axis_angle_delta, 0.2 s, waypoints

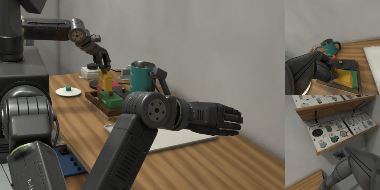R 451 -323 348, 57 69 -45, 80 -58 13, 81, tips 13 -10 103, 18 89 104, 3 90 105, -11 90 102, -24 88 86. L 428 556 187, 24 -21 -95, -69 -73 -1, 10, tips 12 -29 105, 18 -53 105, 2 -52 103, -8 -34 56, -18 -33 50. Base. Camera -1 -1164 724, 30 89 -34, 95 -31 5

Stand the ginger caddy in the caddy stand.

right position: 0.0 0.0 0.0; rotation: 0.06 -0.91 -0.41 0.1
left position: -1.0 6.2 -0.1; rotation: 0.09 0.14 0.99 3.3; gripper: 0.0; thumb: 0.1 -1.2 -0.4; index: 0.0 0.5 -0.1; middle: 0.1 0.6 -0.3; ring: 0.0 0.0 0.0; little: 0.0 0.0 0.0
base: 0.0 0.0 0.0
